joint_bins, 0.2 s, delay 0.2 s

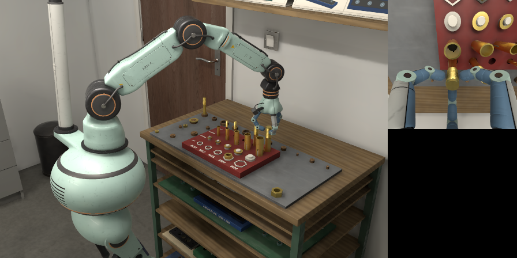R joints 28 47 74 3 55 -89, 541 -285 946, 1 0 -100, 50 87 0, 32, tips 0 -24 133, 21 12 132, -21 12 132. Torso joints 310. Base. Camera -628 -1214 1681, 58 69 -44, 76 -65 -3

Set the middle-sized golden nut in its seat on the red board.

125 125 125 127 134 132 59 128 128 128 128 128 128 128 128 128 128 128 128 128
